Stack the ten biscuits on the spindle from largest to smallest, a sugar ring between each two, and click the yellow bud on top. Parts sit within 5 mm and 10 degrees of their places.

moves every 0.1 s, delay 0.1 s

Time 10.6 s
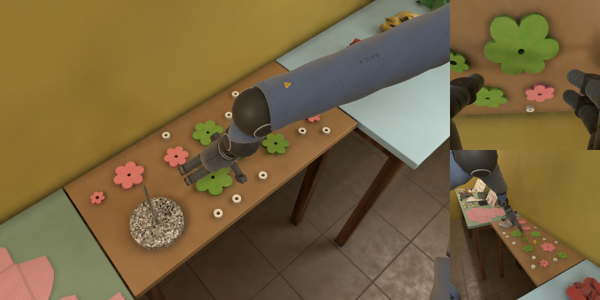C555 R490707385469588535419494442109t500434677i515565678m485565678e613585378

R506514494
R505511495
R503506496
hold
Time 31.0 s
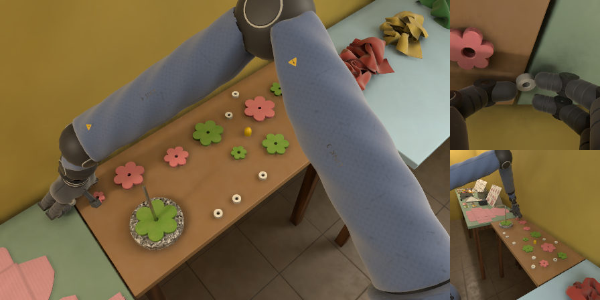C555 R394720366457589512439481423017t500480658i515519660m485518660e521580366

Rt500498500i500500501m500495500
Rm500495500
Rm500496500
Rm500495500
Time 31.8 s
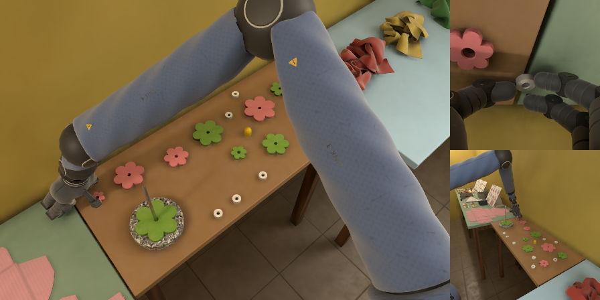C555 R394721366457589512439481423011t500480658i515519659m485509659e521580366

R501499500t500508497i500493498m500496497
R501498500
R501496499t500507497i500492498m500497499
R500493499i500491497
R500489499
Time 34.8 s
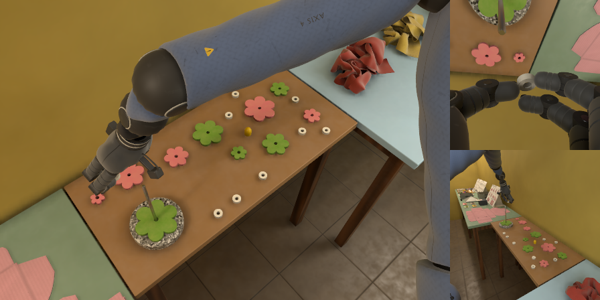C555 R445663353456589512440481422007t500482659i515520661m485503657e587564371

R531494490
R516508495
R505512498
R501506499t500505497i500490495m500501501
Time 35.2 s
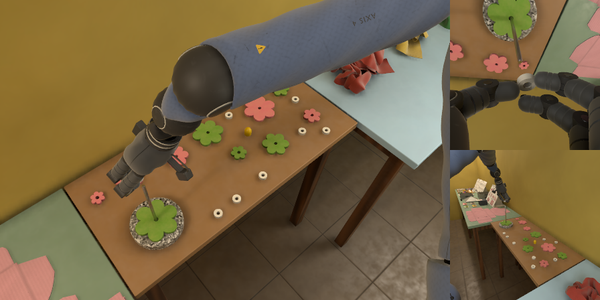C555 R455662350456589512440481422007t500482659i515520661m485503657e594567373

Rt500503499i500491496m500503502
hold
hold
Rt500504497i500492496
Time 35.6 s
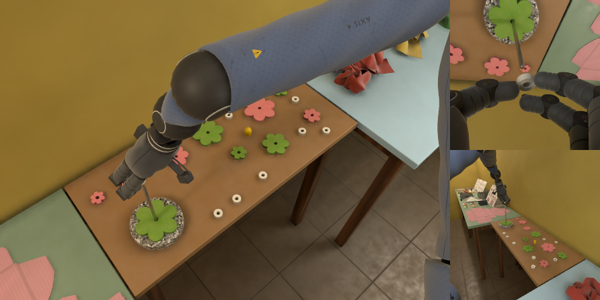C555 R455663350457589512440481423008t500481660i515519661m485505659e594567373

hold
R500499499
hold
hold
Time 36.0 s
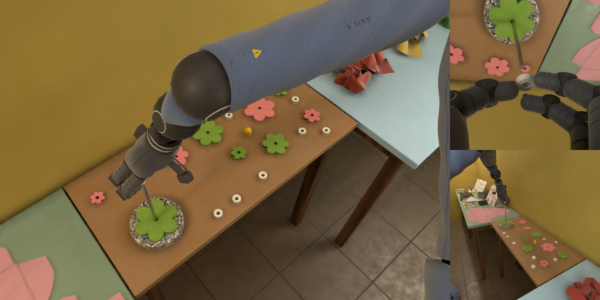C555 R455663350457589512439481423009t500481660i515519661m485506659e593567373

R501499499
R501504499
R502509499
R502510499
R501508498
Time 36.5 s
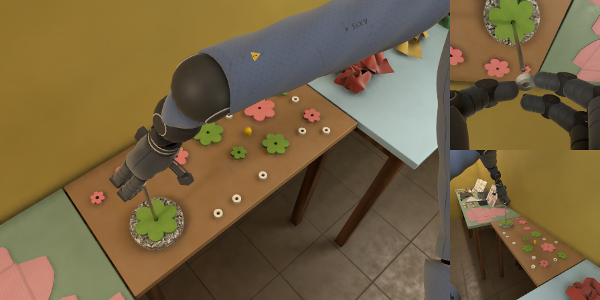C555 R455666350457589512439481423009t500481660i515519661m485506659e593569374

R501506498
R501506498
R501506499
R500507499
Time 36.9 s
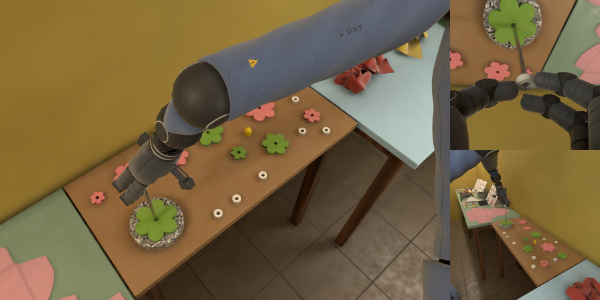C555 R455670350457589512439482423009t500481660i515519661m485506659e592571375

R500508499
R501511499
R501518499t500505498
R501525499
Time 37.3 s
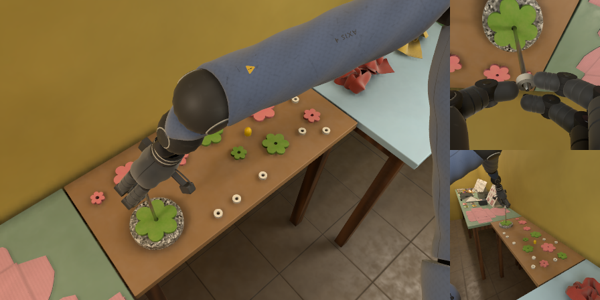C555 R455675350457589512439481423009t500481659i515519661m485506659e591574377

R500531499
R500535499
R501537499
R501538499e492524510
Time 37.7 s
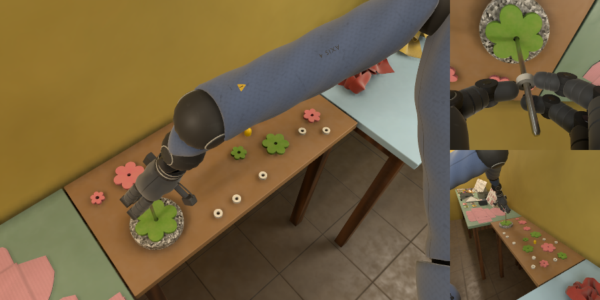C555 R455690350457589512439482423009t500481660i515519661m485506659e587583381

R501537498
R501533498
R501527499
R501520499
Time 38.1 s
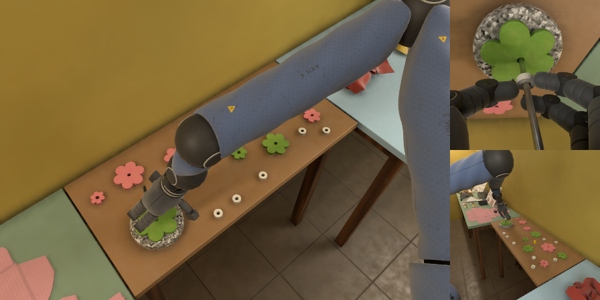C555 R455706350457590513439482423009t500481660i515519661m485506659e583591384

R501513498
R501509498
hold
R500500499
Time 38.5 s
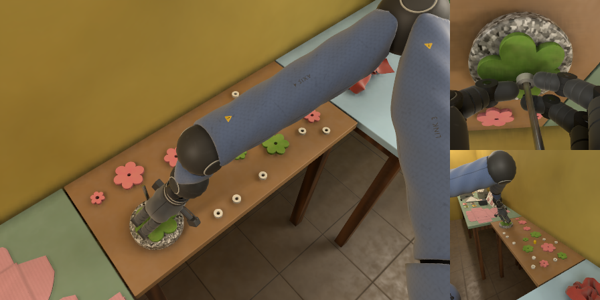C555 R455712350457589512439482423009t500481660i515519661m485506659e582594385

hold
hold
Rt500503498i500495497
R501500499t500501499i500498499
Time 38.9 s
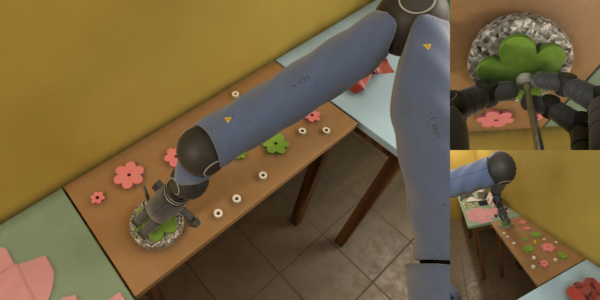C555 R455712350457589513439482423009t500481660i515519661m485506659e582594385

Rt500499500i500501500m500501500
Rt500497500i500502500m500503500
R500498499t500496500i500504500m500504500
R500496499t500495500i500505500m500505500
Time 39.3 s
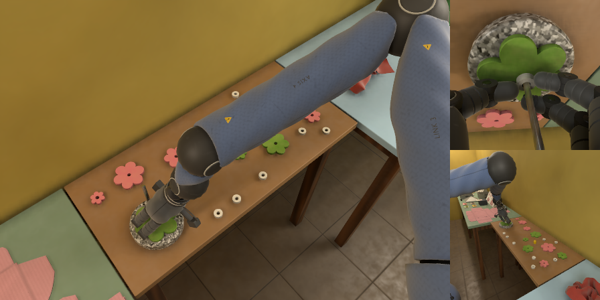C555 R455712350457589512439482423011t500480659i515520661m485507659e582595385

R500488499i500506500m500513501
R501478499i500501499m500513501
R501465499i500499499
R501455499t500500499
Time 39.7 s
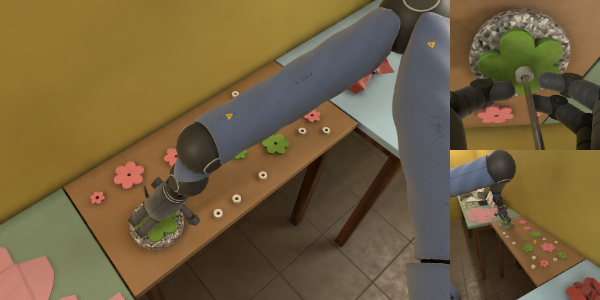C555 R456706350457589512439481423023t500476659i515524661m485519660e585590384

R500449498i500498500e511472489
R500448498e511471488
R500447499
R500448500
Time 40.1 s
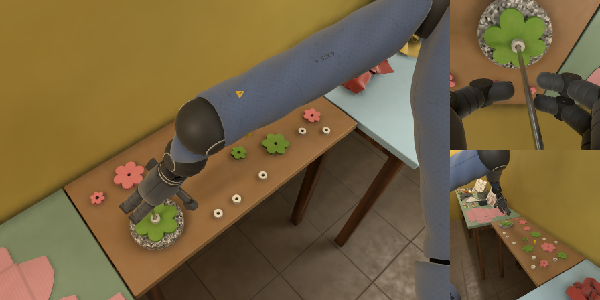C555 R455685350457589513439481423024t500476658i515522660m485522660e590577378

R500450500
R500454499
R500464499
R500476499
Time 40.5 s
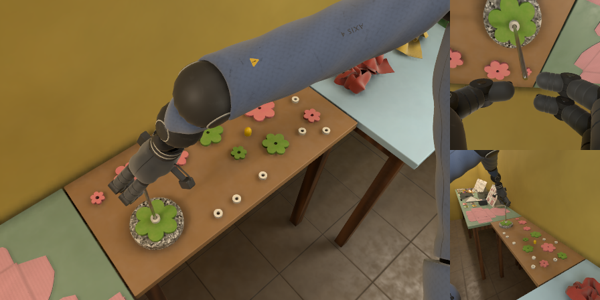C555 R455664350457589512440481423024t500476658i515522660m485522660e594568373

R500488499
hold
R501498499
hold
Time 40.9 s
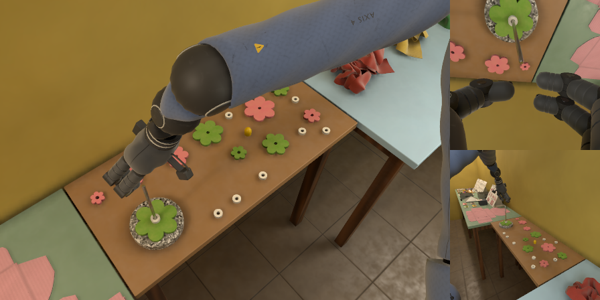C555 R455660350457589512439481423024t500476658i515522660m485522660e594566372

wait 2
Rt500498503i500503502m500503503
Rt500485514i500517513m500517513
Rt500461521i500542520m500542520
Rt500444516i500556516m500556516
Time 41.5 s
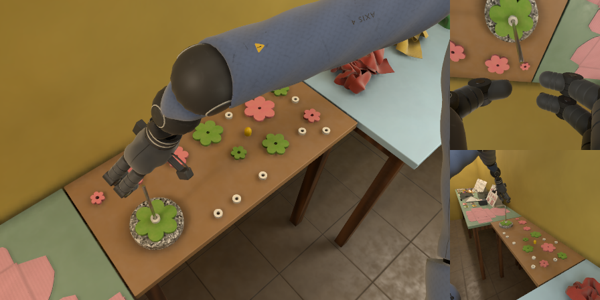C555 R455660350457589512440481423054t500461672i515538673m485538673e594566372

Rt500452507i500551506m500551506
Rt500471499
Rt500484497i500514497m500514497
hold
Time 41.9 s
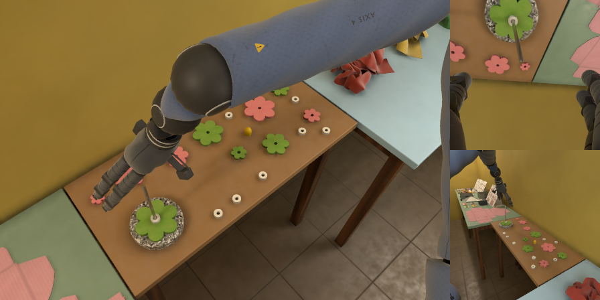C555 R455660350457589512440481423152t500413678i515589679m485588679e594566372

hold
R501488499t500508500i500493500m500492500
R502478501t500512500i500488500m500488500
R509476511i500489500m500489500
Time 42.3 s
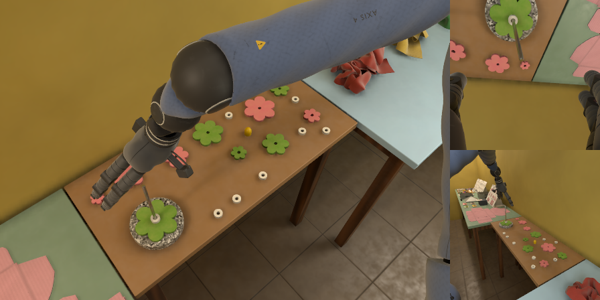C555 R456656350457589512439481423145t500416678i515583679m485582679e596565371

R518482522501499500500t500508498i500490499m500490499e528507500
R525497532501497500500t500507499i500489499m500489499e536499492
R529511538501495500500t500507500i500489500m500489500e539497489
R531518540502495500500t500507500i500488500m500489500e538510496
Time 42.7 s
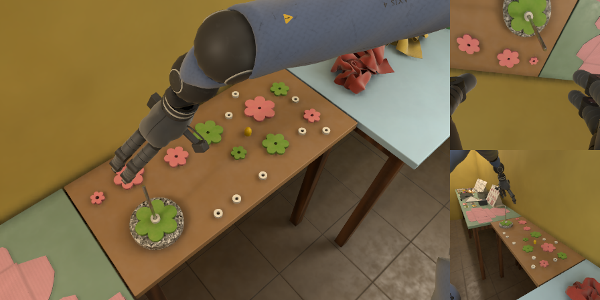C555 R465655363456589511443482420122t500425677i515570678m485569678e610564368

R531521540502495500500t500507500i500494500m500494500e535518500
R530522539502494500500t500507500i500495500m500495500
R530521539502494500500t500505500i500499500m500499500
R530521538503495499500t500499500i500496500m500496500
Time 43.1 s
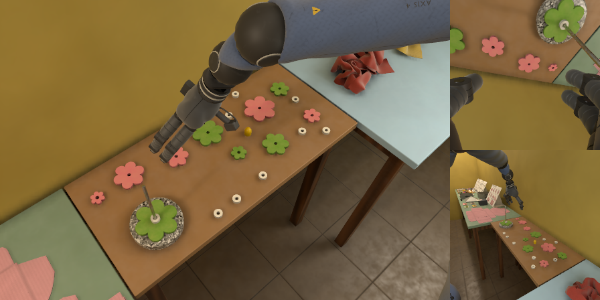C555 R478665381455589509451483414107t500433677i515563678m485563678e625571367

R530522539503495499500t500500499i500499500m500499500
R529521538502495500500t500501500i500499500m500498500
R530521539502495500500t500508500i500496500m500496500
R530521539502494500500t500504500i500501500m500501500
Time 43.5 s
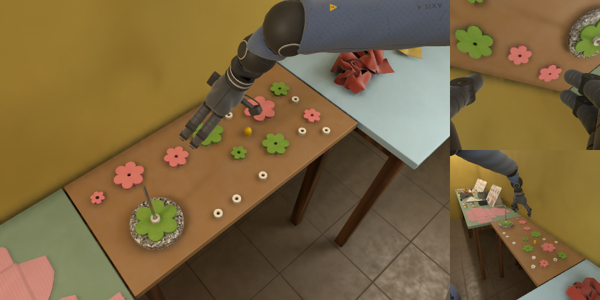C555 R490675398454589508458486410104t500435677i515561678m485560678e634574364

R529521539502494500500i500501500
R530522539503495500500e507502498
R530521539503495500500e504502499
R529521538502495500500
